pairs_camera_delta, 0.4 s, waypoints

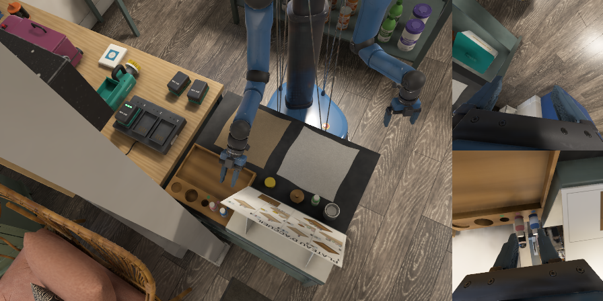R 7 122 1365, -20 90 40, 90 33 -28, 38. L 722 -121 1431, 15 61 78, 99 -9 -12, 94. Base. Camera 2278, -14 -38 -91

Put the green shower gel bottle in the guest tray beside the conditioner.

R: position x=+112 y=-37 z=-3 rotation rx=+0.6 ry=-4.6 rz=-11.8 | L: position x=+0 y=+0 z=+0 | base forward=+0 left=+0 turn_left=+0.0
